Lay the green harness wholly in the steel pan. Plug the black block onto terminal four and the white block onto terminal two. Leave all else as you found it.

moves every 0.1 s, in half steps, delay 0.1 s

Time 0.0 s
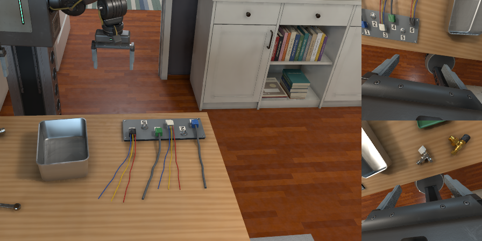C536 R358669527500600500400500494110e307569560 L456669551500600500400500494110e479579606

hold
R500506500 L500504500
R500518500e500518500 L500518500e500518500
R500538500e500536500 L500538500e500536500
R500552500e500550500 L500552500e501550498
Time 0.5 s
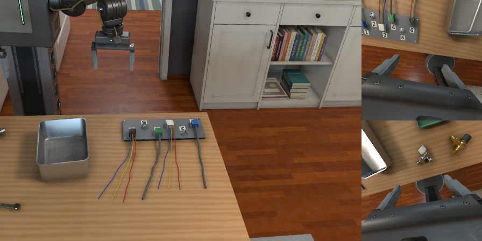C536 R358673527500600500400500494110e307573559 L456672551500600500400500494110e479582606

R500556500e501550496 L500556500e502552497
R500550500e500548497 L500552500e502548497
R500540500e499544502 L500540500e499544502
R500526500e497534508 L497524500e495534507
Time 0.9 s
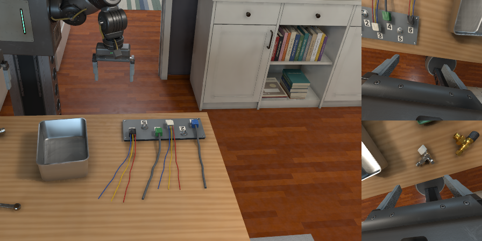C536 R358683527500600500400500494110e307582559 L456683551500600500400500494110e479591605

R497510500
hold
L500498500
hold
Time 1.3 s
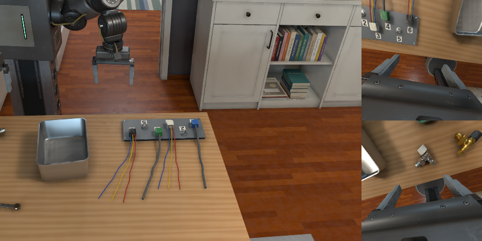C536 R358684527500600500400500494110e307584560 L456683551500600500400500494110e479594606

hold
L523510492491498499460
L549520483482498497460
L578534472472496498460
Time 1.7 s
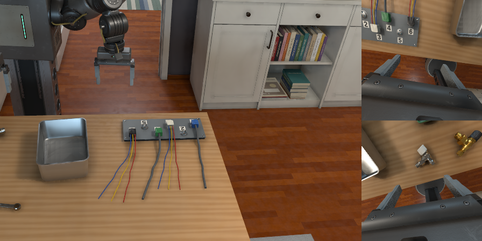C536 R358684527500600500400500494110e307584560 L460685549501600495400500493091e482596608

L596544464465494498460
L605552461462494495468
L605556461462494495500
L605558461462494495500
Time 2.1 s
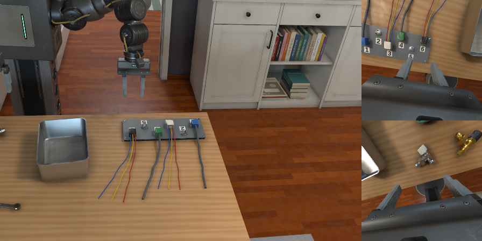C536 R358684527500600500400500494110e307584560 L479695542503596472401500490044e494615619

L598558464463494494500e546632559
L583554468469494493500e528600547
L562542478476496496500
L534522487
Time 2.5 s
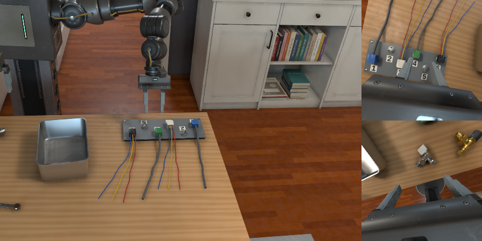C536 R359684527500600500400500494110e307584560 L496705536506588453401499486044e501634628

L513506495494498498500
hold
hold
L500500500
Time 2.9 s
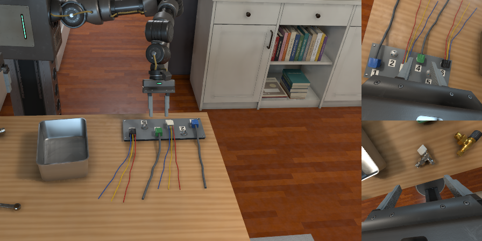C536 R358684527500600500400500494110e307584560 L497706535507587451401500486044e501635629

L501508496
L501522488
L501538481
L503548478
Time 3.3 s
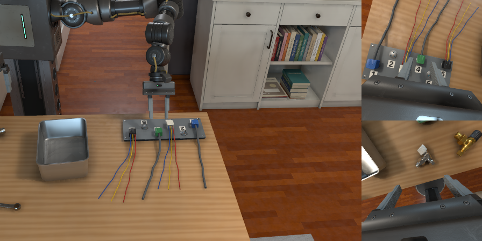C536 R358684527500600500400500494110e307584560 L498710533507587451401500486044e502640627

L503548482
L501540488
L501532496
L498530499
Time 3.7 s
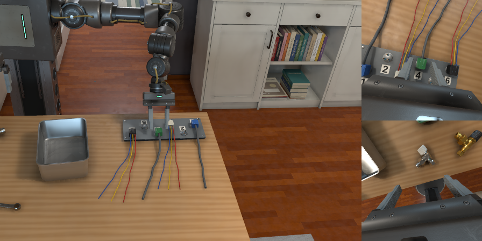C536 R358684527500600500400500494110e307584560 L498718531507587451401499486044e503650625

L499524502
hold
L500504500
hold
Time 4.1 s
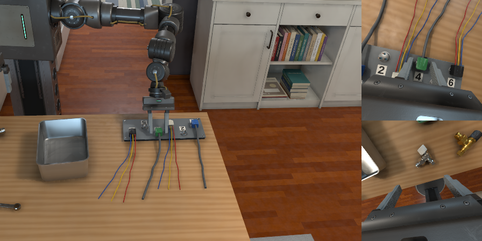C536 R358684527500600500400500494110e307584560 L498721531507587451401500486044e503650625

L500500500500500500460
L500500500500500500460
L499500502500500500460
L499500502500500500467
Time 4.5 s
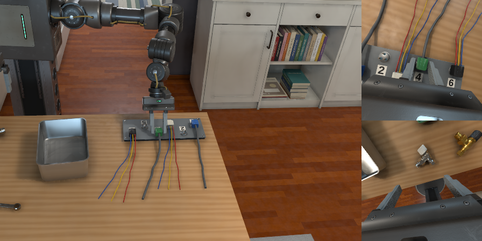C536 R358684527500600500400500494110e307584560 L498721531507587451401500486025e503650625

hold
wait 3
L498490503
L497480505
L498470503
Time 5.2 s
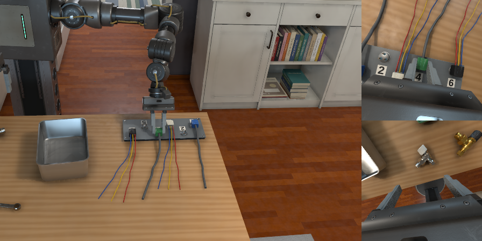C536 R358684527500600500400500494110e307584560 L498721531507587451401500486025e503650625

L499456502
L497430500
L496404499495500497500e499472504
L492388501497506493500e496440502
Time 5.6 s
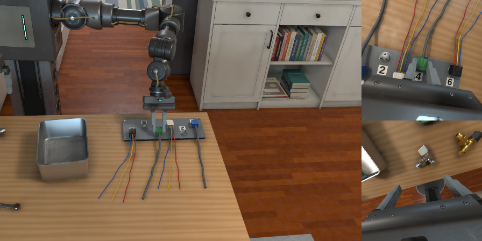C536 R359684526500600500400500494110e307584560 L498714530507587451401499485025e503647625

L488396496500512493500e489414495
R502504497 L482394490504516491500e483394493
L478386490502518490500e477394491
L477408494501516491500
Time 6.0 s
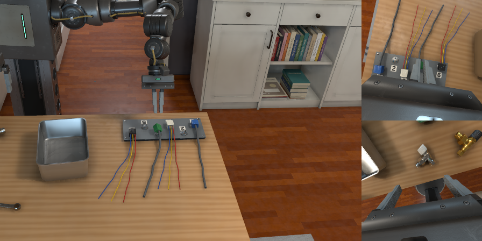C536 R359685527500600500400500494110e307584560 L496696530508587451400504491002e501634625

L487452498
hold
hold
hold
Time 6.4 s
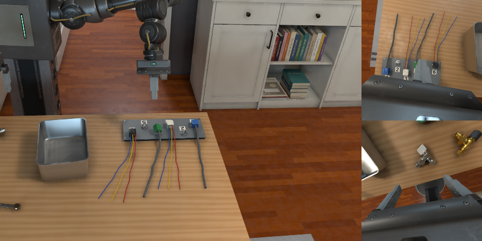C536 R358684527500600500400500494110e307584560 L493685529508587451400508499000e498624624

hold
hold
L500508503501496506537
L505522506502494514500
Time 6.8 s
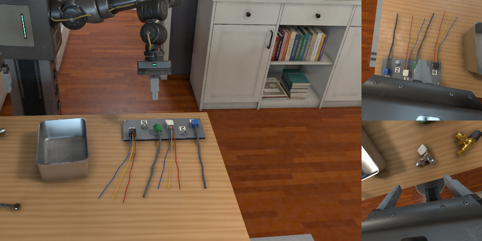C536 R358684527500600500400500494110e307584560 L493685529507587451400508498000e498625624

L508534510506490523500
L511542512507486529500
L510548514510484531500
L510548514509484533500
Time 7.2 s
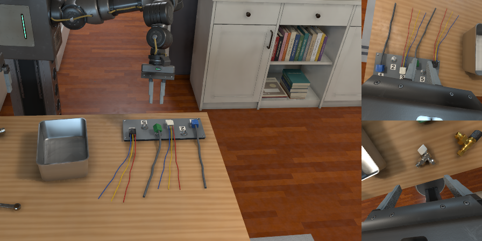C536 R358684527500600500400500494110e307584560 L495690531499588453400494492032e500630624

L510546514509484533500
L510546514509484533500
L510548514509484533500
L508546513507484532500
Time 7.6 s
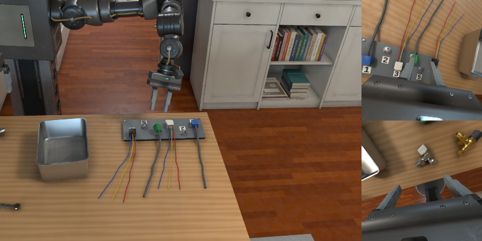C536 R358684527500600500400500494110e307584560 L497701534482589459407471479037e502640624

L508542510507484529500
L506538509506486526500
L502532504505490518500
L497528498503496510500
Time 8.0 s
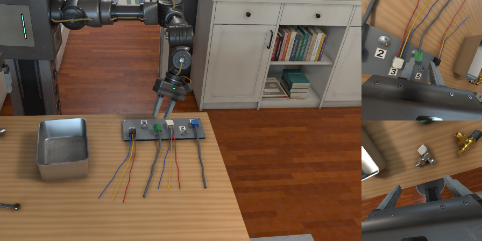C536 R358684527500600500400500494110e307584560 L499709536468586460417455468037e502645623

L491526491
L489526488
L489526488
L491524489
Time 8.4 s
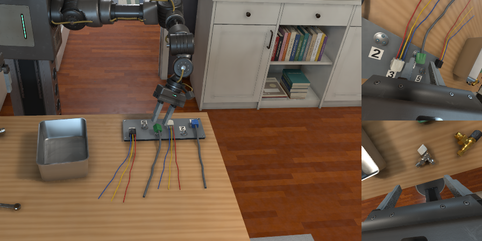C536 R358684527500600500400500494110e307584560 L497714534467586461418453467037e502642621

L494516491
hold
hold
L499498502500500500463
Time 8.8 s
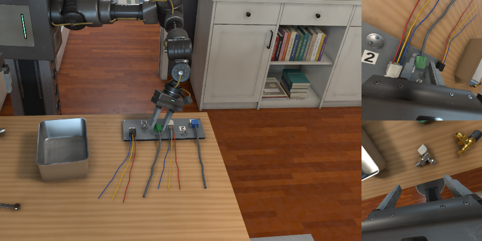C536 R358684527500600500400500494110e307584560 L496717533467586461418453467037e502642620

hold
L500500500
hold
hold
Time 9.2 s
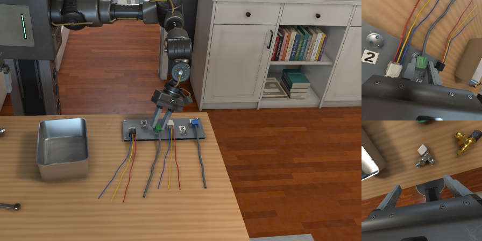C536 R358684527500600500400500494110e307584560 L496717533467586461418453467025e502641620

hold
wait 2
L499476502
L497452500
L498428499
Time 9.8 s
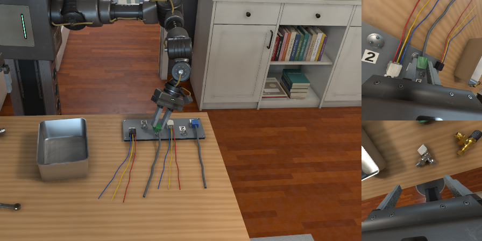C536 R358684527500600500400500494110e307584560 L496715533467586461418453467025e502641620

L496420499500502497500
L492410497496510485500
L486402495492520473500
L481390492490528461500
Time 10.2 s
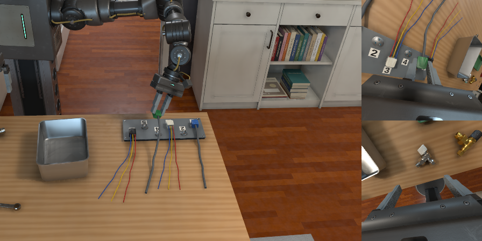C536 R358684527500600500400500494110e307584560 L495697532472587460412460474025e500633621

L478384490489532456500
L475380487489534453500
L475382487489534453500
L471384485487536452500
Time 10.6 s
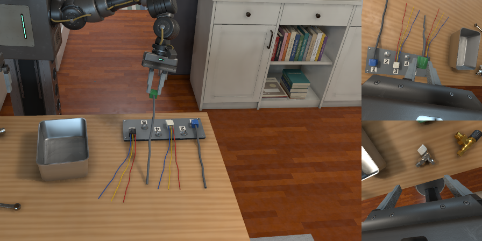C536 R358684527500600500400500494110e307584560 L491677530488590458402484494025e496619622

L467382481488538450500
L456388479489540460500
L443392477491540471500
L428402474494544488500
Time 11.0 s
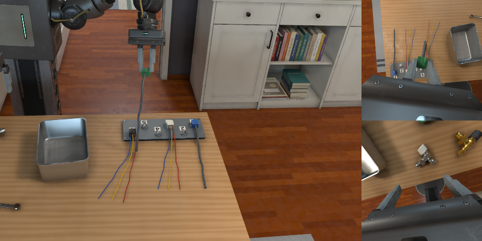C536 R358684527500600500400500494110e307584560 L482652526503587451404516523025e485598622

L415416472498546499500
L399438466499552504500
L390460462499552504500
L388494461503546502500
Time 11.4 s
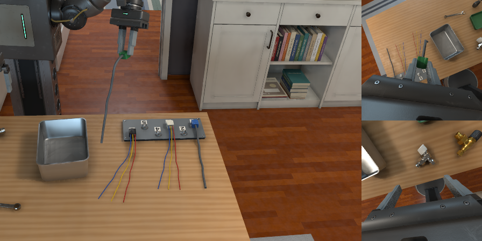C536 R358684527500600500400500494110e307584560 L467639521489587452414517549025e479591619

L394522460507536500500
L414538466510524500500
L437540475507516500500
L466526489
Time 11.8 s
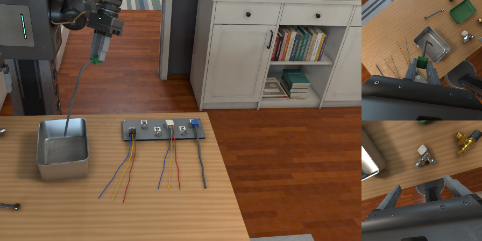C536 R358684527500600500400500494110e307584560 L446644514479589460428514568025e473586606

L488512496500504500500
hold
hold
hold
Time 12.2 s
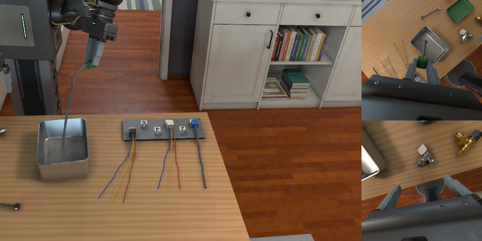C536 R358684527500600500400500494110e307584560 L445645514479589461429514570025e472587605

L500500500
hold
hold
hold
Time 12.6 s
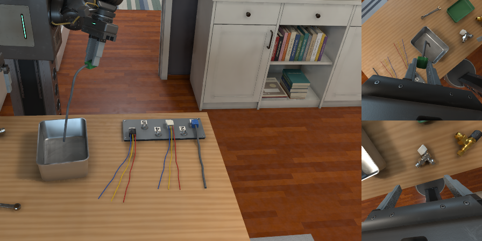C536 R358684527500600500400500494110e307584560 L445646513479589461429514569025e473587605

hold
hold
hold
hold
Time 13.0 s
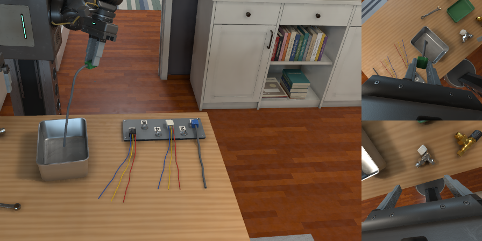C536 R358684527500600500400500494110e307584560 L445646513479589461429514569025e473587605

hold
hold
hold
hold
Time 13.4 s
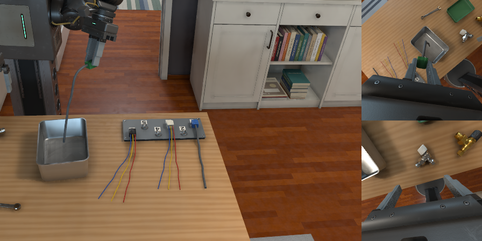C536 R358684527500600500400500494110e307584560 L445646513479589461429514569025e473587605

hold
hold
hold
hold
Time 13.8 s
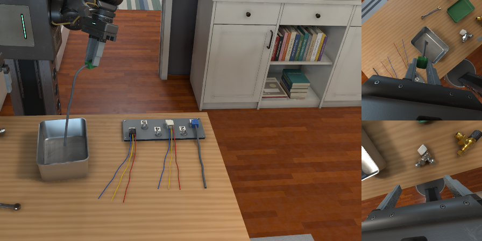C536 R358684527500600500400500494110e307584560 L445646513479589461429514569025e473587605

hold
hold
hold
hold
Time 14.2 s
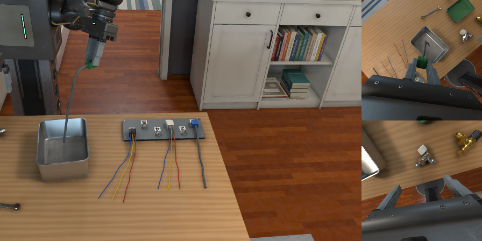C536 R358684527500600500400500494110e307584560 L445646513479589461429514569025e473587605

hold
hold
hold
hold
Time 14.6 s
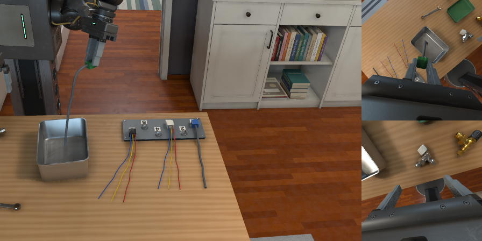C536 R358684527500600500400500494110e307584560 L445646513479589461429514569025e473587605

hold
hold
hold
hold
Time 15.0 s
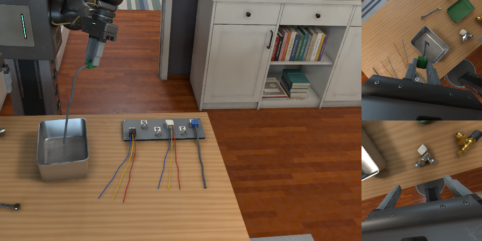C536 R358684527500600500400500494110e307584560 L445646513479589461429514569025e473587605

hold
hold
hold
hold
